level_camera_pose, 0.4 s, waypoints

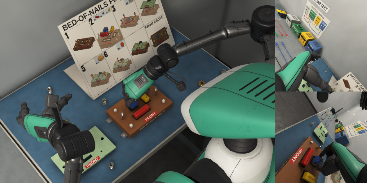R -35 1093 789, -25 95 19, -74 -6 -67, 11, tips 17 28 124, 18 63 126, 6 45 63, -10 43 56, -22 41 51. L -243 797 573, 0 40 92, 97 -23 10, 96, tips 15 12 123, 21 -106 124, 4 -106 125, -13 -107 122, -28 -104 102. Camera 1156, -1 80 61, 100 1 0
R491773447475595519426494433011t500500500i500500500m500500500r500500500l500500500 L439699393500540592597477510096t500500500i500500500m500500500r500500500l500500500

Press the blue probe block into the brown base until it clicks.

R491774447475595519426494433000t503521493i502479492l501499501
